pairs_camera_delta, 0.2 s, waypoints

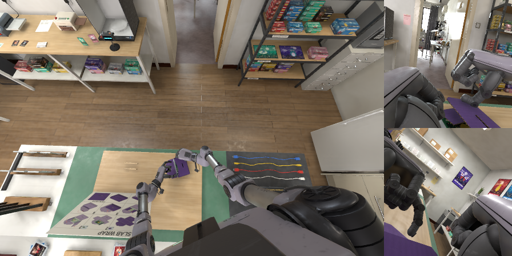R -111 209 952, -58 13 81, -78 -38 -50, 8, tips 15 18 108, 22 42 64, 5 40 64, -11 38 59, -27 36 54. L -133 294 926, 72 -5 69, 16 98 -10, 25, tips 16 -1 124, 22 -42 64, 5 -40 63, -15 -93 122, -27 -36 54. Base. Camera 1026, 0 -33 -94

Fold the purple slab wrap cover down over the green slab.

R: position x=-3 y=+2 z=+2 rotation rx=+0.0 ry=-0.2 rz=+0.1 grip=+1 thumb thumb_x=+0 thumb_y=-1 thumb_z=+0 index index_x=+0 index_y=+0 index_z=+0 middle middle_x=+0 middle_y=+0 middle_z=+0 ring ring_x=+0 ring_y=-1 ring_z=+1 little little_x=+0 little_y=-1 little_z=+0 | L: position x=-4 y=+5 z=+7 rotation rx=-1.2 ry=-2.5 rz=+4.6 grip=+1 thumb thumb_x=+0 thumb_y=+0 thumb_z=+0 index index_x=+0 index_y=+0 index_z=+0 middle middle_x=+0 middle_y=+0 middle_z=+0 ring ring_x=+0 ring_y=+0 ring_z=+0 little little_x=+0 little_y=+0 little_z=+0 | base forward=+0 left=+0 turn_left=+0.0
